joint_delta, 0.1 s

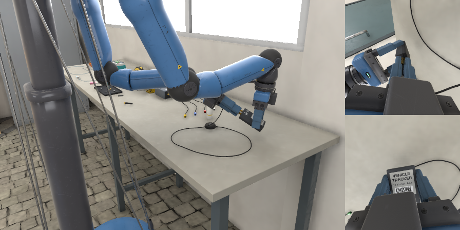R joints 6 17 86 5 -107 50, 527 -243 68, -5 9 -99, -81 -58 -1, 54. L joints -41 3 92 19 -37 -143, 473 -188 105, 50 -71 -50, 16 65 -74, 7. Torso joints 745. Base. Camera -197 -911 477, 45 81 -37, 86 -50 -4

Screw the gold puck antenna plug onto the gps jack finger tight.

R499500501499501503490 L501499499506503497515 B500500500
